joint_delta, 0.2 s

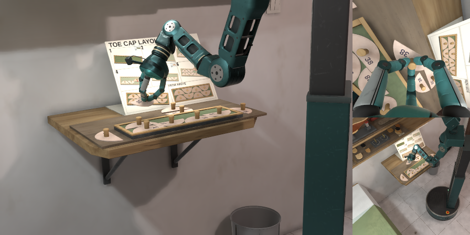R joints 29 15 107 42 -110 76, 493 -144 94, 39 -16 -91, -11 -99 12, 9, tips 0 -12 152, 13 7 151, -10 6 152. Torso joints 770. Base. Camera -154 1396 459, 32 -91 -26, -95 -32 -3

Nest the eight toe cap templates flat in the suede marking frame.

R508480528523508684518t500526482i467481473m533481472 B500500500
